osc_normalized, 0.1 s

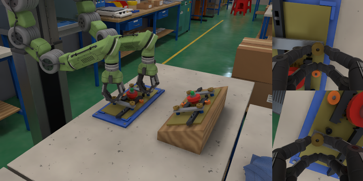R 478 -101 56, 0 0 -100, 90 43 0, 18, tips 19 -17 146, 18 17 146, -18 6 142, -18 -5 142. L 572 56 57, 0 0 -100, 100 6 0, 18, tips 18 17 147, 18 -17 146, -18 -6 143, -18 6 143. Base. Camera 1057 -898 598, -44 77 -45, 87 50 0

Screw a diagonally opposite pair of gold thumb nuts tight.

[-0.023, 0.000, -0.004, 0.000, 0.000, -0.357, 0.95, 0.000, -0.056, 0.031, 0.006, 0.082, 0.050, 0.000, 0.044, 0.031, 0.000, -0.050, 0.031, -0.019, 0.007, 0.000, 0.003, 0.002, -0.357, 0.94, -0.001, 0.045, 0.019, 0.000, -0.055, 0.025, 0.000, -0.019, 0.013, 0.000, 0.019, 0.013, 0.000, 0.000, 0.000]
